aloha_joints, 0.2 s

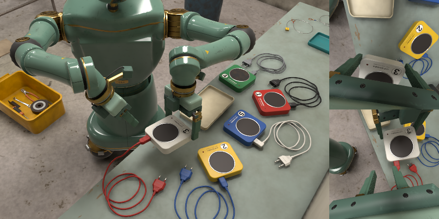R joints 132 5 -84 51 -93 108 -109, 647 45 150, -11 46 -88, 82 55 19, 42. L joints 134 38 -90 91 137 -118 36, 641 199 101, 18 1 -98, 83 54 15, 109. Torso joints 77. Camera 1213 80 798, -67 8 -74, 9 100 3
[2.346, 0.658, -1.573, 1.580, 2.394, -2.061, 0.621, 0.99, 2.309, 0.082, -1.472, 0.898, -1.617, 1.889, -1.903, 0.38, 0.077]

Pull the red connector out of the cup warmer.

[2.340, 0.658, -1.544, 1.567, 2.384, -2.074, 0.543, 0.91, 2.289, 0.002, -1.469, 0.718, -1.611, 1.872, -1.898, 0.38, 0.077]
